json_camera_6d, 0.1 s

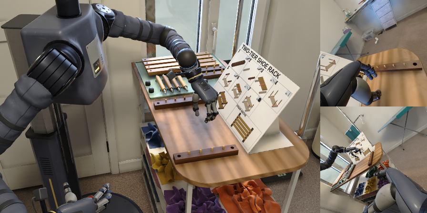R -211 233 928, -8 -32 94, 99 9 11, 96, tips 15 -12 123, 21 106 124, 4 106 125, -13 107 122, -28 104 102. L 159 35 1204, 0 84 54, -70 -39 60, 36, tips 15 -22 124, 24 -72 125, 6 -73 125, -10 -40 66, -21 -39 60. Base. Camera 806, -1 -84 -55
{"right": {"position": [-0.211, 0.233, 0.928], "rotation": [0.118, -0.942, -0.314, 0.990, 0.086, 0.115], "gripper": 0.096, "thumb": [0.015, -0.012, 0.123], "index": [0.021, 0.106, 0.124], "middle": [0.004, 0.106, 0.125], "ring": [-0.013, 0.107, 0.122], "little": [-0.028, 0.104, 0.102]}, "left": {"position": [0.159, 0.035, 1.204], "rotation": [-0.716, 0.380, -0.585, -0.698, -0.387, 0.603], "gripper": 0.036, "thumb": [0.015, -0.022, 0.124], "index": [0.024, -0.072, 0.125], "middle": [0.006, -0.073, 0.125], "ring": [-0.010, -0.040, 0.066], "little": [-0.021, -0.039, 0.060]}, "base": [0.000, 0.000, 0.000]}

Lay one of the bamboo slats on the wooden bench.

{"right": {"position": [-0.211, 0.233, 0.928], "rotation": [0.118, -0.942, -0.313, 0.990, 0.086, 0.115], "gripper": 0.096, "thumb": [0.015, -0.012, 0.123], "index": [0.021, 0.106, 0.124], "middle": [0.004, 0.106, 0.125], "ring": [-0.013, 0.107, 0.122], "little": [-0.028, 0.104, 0.102]}, "left": {"position": [0.154, -0.006, 1.234], "rotation": [-0.534, 0.463, -0.708, -0.846, -0.294, 0.445], "gripper": 0.036, "thumb": [0.015, -0.022, 0.124], "index": [0.024, -0.072, 0.125], "middle": [0.006, -0.072, 0.125], "ring": [-0.010, -0.041, 0.065], "little": [-0.021, -0.039, 0.059]}, "base": [0.000, 0.000, 0.000]}
